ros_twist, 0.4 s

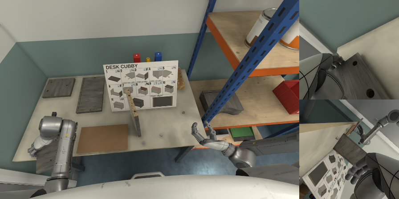R 389 -294 925, 99 16 5, -16 99 -2, 45, tips 14 20 134, 25 82 136, 6 81 135, -11 82 131. L 392 509 808, 1 -3 -100, 34 -94 3, 104, tips 6 36 117, 25 -135 119, 7 -135 120, -12 -135 116. Base. Head -5 56. Camera 124 -8 1589, 56 -5 -83, -9 -100 0

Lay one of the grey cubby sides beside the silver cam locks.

right_twist: {linear: {x: 0.000, y: 0.000, z: 0.000}, angular: {x: 0.00, y: 0.00, z: 0.00}}
right_gripper: {position: 0.045}
right_thumb: {thumb_x: 0.000, thumb_y: 0.000, thumb_z: 0.000}
right_index: {index_x: 0.000, index_y: 0.000, index_z: 0.000}
right_middle: {middle_x: 0.000, middle_y: 0.000, middle_z: 0.000}
right_ring: {ring_x: 0.000, ring_y: 0.000, ring_z: 0.000}
left_twist: {linear: {x: 0.000, y: 0.001, z: 0.015}, angular: {x: 0.00, y: 0.00, z: 0.00}}
left_gripper: {position: 0.104}
left_thumb: {thumb_x: -0.002, thumb_y: 0.025, thumb_z: -0.017}
left_index: {index_x: 0.001, index_y: -0.008, index_z: -0.004}
left_middle: {middle_x: 0.001, middle_y: -0.008, middle_z: -0.004}
left_ring: {ring_x: 0.000, ring_y: -0.011, ring_z: -0.004}
cmd_vel: {linear: {x: 0.000, y: 0.000}, angular: {z: 0.000}}
head: {pan: 0.00, tilt: 0.00}
